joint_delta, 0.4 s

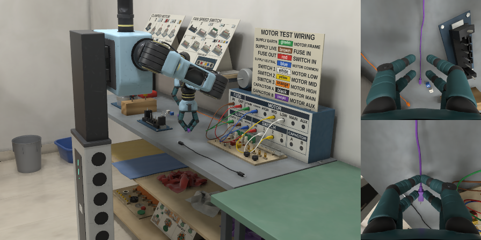R joints 64 5 -92 90 63 -85 106, 369 70 856, 1 1 -100, 94 -34 0, 0, tips 18 -5 129, 19 5 130, -19 11 130, -19 -11 131. L joints 70 64 -83 107 79 -83 23, 449 287 922, 0 0 -100, -94 35 0, 19, tips 18 18 131, 19 -18 131, -19 -18 131, -19 18 131. Torso joints 746. Base. Camera -537 -1624 1437, 44 86 -27, 89 -45 1

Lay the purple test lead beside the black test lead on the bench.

R496669484698488496516500t500522486i500465473m500463474r500538473 L500495501499500499504501t500500500i500500500m500500500r500500500 B500500500
